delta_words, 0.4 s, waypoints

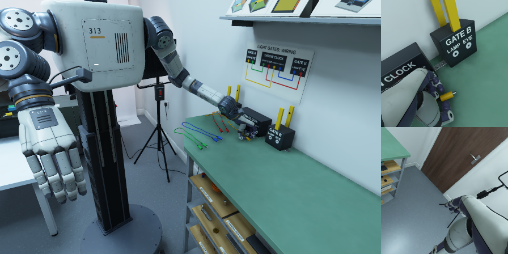R -228 284 338, 0 100 0, 67 0 -75, 96, tips 15 -12 123, 21 106 124, 4 106 125, -13 107 122, -28 104 102. L 326 548 978, 12 96 -24, -95 4 -32, 10, tips 18 -29 106, 18 -65 107, 7 -43 74, -10 -41 65, -22 -39 59. Base. Camera 546, 2 45 90, 100 -5 0

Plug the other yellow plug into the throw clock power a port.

R right 0 L down 3 tipaway 0 close 6t500496499i501505500m500500499r500500500l500500500 B500500500
